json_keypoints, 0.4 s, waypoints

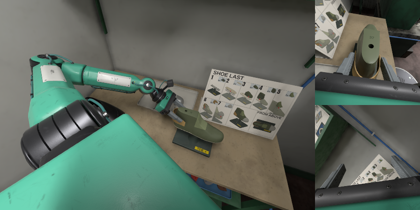R 607 -242 381, 91 40 7, 34 -67 -66, 110. L 446 260 186, 34 -78 -53, -92 -39 0, 62. Base. Head 47 49. Camera 106 59 692, 44 48 -76, 73 -68 0
{"right": {"points": [497.5, -289.8, 372.5, 584.9, -198.2, 423.6, 629.5, -285.3, 338.0]}, "left": {"points": [405.9, 353.8, 249.8, 408.6, 244.0, 186.4, 483.9, 276.4, 186.6]}, "base": [0.0, 0.0, 0.000], "head": [0.825, 0.856]}

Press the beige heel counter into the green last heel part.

{"right": {"points": [497.2, -290.7, 372.7, 584.3, -198.8, 423.6, 629.2, -286.1, 338.3]}, "left": {"points": [409.6, 345.4, 239.7, 416.2, 237.7, 175.9, 482.5, 266.4, 175.3]}, "base": [0.6, -0.8, 0.000]}
